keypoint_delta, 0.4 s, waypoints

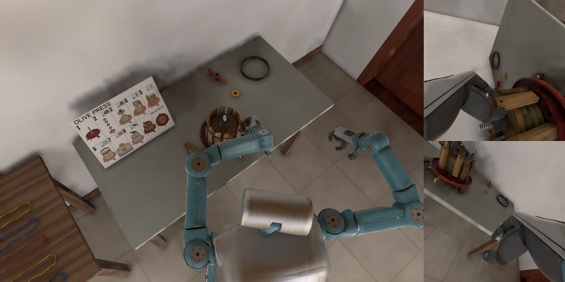R 563 1162 549, -1 100 0, -45 0 89, 19, tips 15 23 124, 15 71 126, 6 44 74. L 153 1166 636, -59 76 27, -39 1 -92, 12, tips 16 -27 124, 15 -65 125, 6 -45 63. Base. Camera 2107, 1 90 43, 100 -1 0

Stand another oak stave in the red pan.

R500500500502500496498500504t500500500i500499500m499500499 L500503501503499511493500488t500486496i501512496m500500500 B500500500
